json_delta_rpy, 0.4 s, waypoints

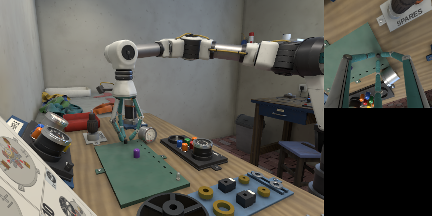R 670 -285 884, 0 0 -100, -74 -68 0, 22, tips 0 -17 199, 15 8 200, -15 9 200. Camera 746 386 1126, -30 -93 -20, -95 30 1

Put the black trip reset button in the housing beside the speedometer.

{"arm": {"position": {"x": 0.5, "y": -0.3, "z": -13.6}, "rotation": {"roll": -0.1, "pitch": -0.2, "yaw": 0.0}, "grip": 0.13, "thumb": {"thumb_x": 0.0, "thumb_y": -0.1, "thumb_z": 0.2}, "index": {"index_x": 0.3, "index_y": 0.1, "index_z": 0.1}, "middle": {"middle_x": -0.3, "middle_y": 0.3, "middle_z": 0.1}}}
